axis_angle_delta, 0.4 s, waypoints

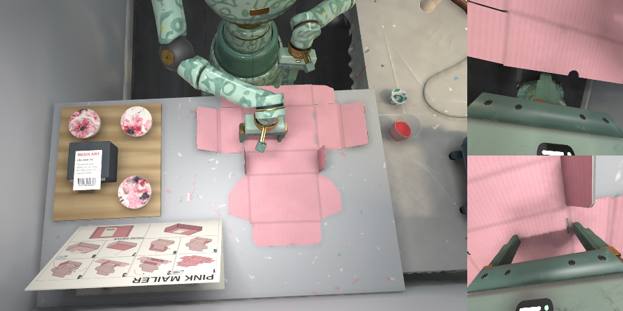R 504 -60 19, 9 -7 -99, -15 -99 6, 107. L 324 76 -11, 35 -16 -92, -19 -98 10, 0. Base. Camera 820 -188 1086, -25 3 -97, 18 98 -1

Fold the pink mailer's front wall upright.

right position: -0.1 0.0 -0.6; rotation: -0.95 0.27 -0.15 1.0; gripper: 10.8
left position: 1.7 -0.3 4.2; rotation: -0.90 0.41 -0.13 0.7; gripper: 0.0
base: 0.0 0.0 0.0
